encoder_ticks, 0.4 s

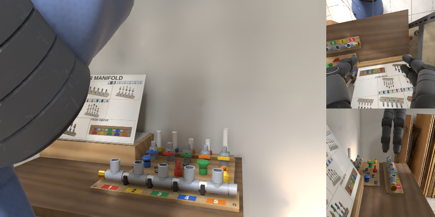R joints 135 -2 -97 102 -70 42 108, 526 262 1149, 0 0 -100, -1 100 0, 119, tips 0 -74 177, 15 68 178, -15 68 178. Torso joints 568. Camera -35 -471 1168, 85 51 -14, 51 -86 -1
3584,2025,943,3203,1252,2526,3272,119,0,-74,177,15,68,178,-15,68,178,568

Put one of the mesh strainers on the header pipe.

3563,2067,913,3250,1271,2488,3245,89,0,-61,177,15,48,178,-15,48,178,567
